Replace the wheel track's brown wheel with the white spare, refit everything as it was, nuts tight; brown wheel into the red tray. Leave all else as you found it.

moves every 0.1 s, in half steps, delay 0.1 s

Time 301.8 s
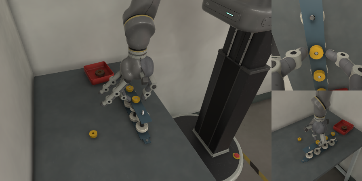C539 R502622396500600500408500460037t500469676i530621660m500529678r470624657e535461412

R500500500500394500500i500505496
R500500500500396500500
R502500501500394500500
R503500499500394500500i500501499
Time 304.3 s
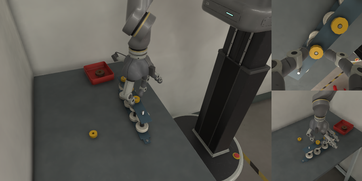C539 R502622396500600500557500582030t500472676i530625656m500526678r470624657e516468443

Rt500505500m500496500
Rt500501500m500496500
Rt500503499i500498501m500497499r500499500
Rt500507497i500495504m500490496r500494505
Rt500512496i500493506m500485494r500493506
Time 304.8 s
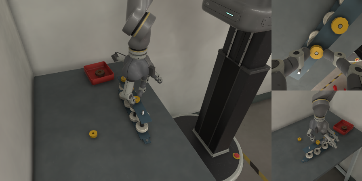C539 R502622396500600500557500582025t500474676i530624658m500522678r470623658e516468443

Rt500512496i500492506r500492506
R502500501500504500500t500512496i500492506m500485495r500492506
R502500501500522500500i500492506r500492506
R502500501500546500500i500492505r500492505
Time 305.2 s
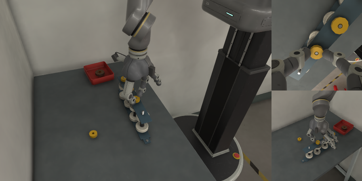C539 R502622396500600500560500580023t500476676i530615665m500521677r470614665e517467443

R502500501500574500500i500492505m500485495r500492505
R502500501500596500500i500492505r500492505e516488470
R502500501500604500500i500492505r500492505
R502500501501606498500i500492505r500492505
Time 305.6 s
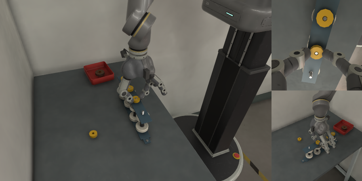C539 R502622396500600500591500540023t500476676i530607670m500521677r470606670e519466439

R500500500501606498500i500491504r500492504
R500500500500604500500e521488461
R503500499500604500500i500495502
R501500498500606500500r500498501
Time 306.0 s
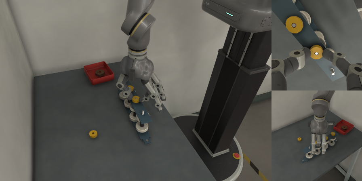C539 R502622396500600500588500452023t500476676i530596675m500521677r470596676e524463429

R500500500500606500500
R500500500500604500500
R500500500500604500500
R500500500500606500500
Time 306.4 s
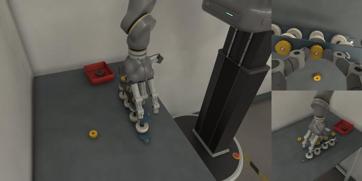C539 R502622396500600500525500403023t500476676i530595676m500521677r470595676e528462422

R500500500500604500500
R500500500500604500500
R500500500500604500500
R500500500500604500500
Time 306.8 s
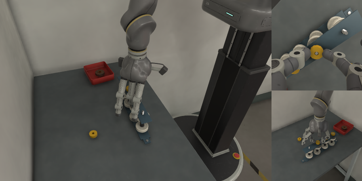C539 R502622396500600500446500416023t500476676i530595676m500521677r470595676e532461416

R500500500500604500500
R500500500500604500500
R500500500500604500500
R500500500500604500500
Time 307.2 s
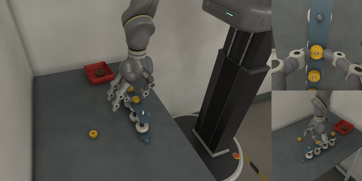C539 R502623396500600500402500481023t500476676i530595676m500521677r470595676e536462410

R500500500500604500500
R500500500500602500500
R500500500502592501500
R499500502502578501500
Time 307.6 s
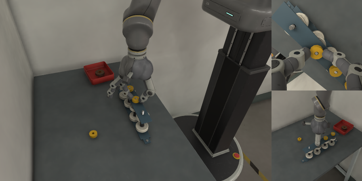C539 R502623396500600500418500557022t500476676i530595676m500521677r470595676e541463402

R499500502500546500500
hold
hold
R500500500
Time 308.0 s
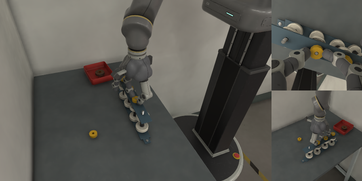C539 R502623396501600500437500578022t500476676i530595676m500521677r470595676e543464400

R500500500500502500500t500515495i500502500m500480492r500501499
R500502500500512500500t500524490i500503499m500467484r500503498e508504488
R500504500500524500500t500529487i500502499m500460479r500502499
R500506500502534501500i500499500m500460479r500501500
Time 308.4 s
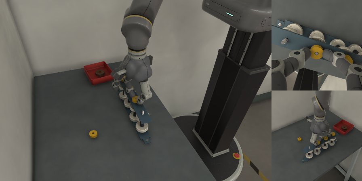C539 R502623396501600500442500582021t500477675i530597676m500521677r470596675e544464398

R501506503500542500500r500499501
R501506503500544500500i500498501r500498501
R501506503500544500500m500459478
R501506503502544501500
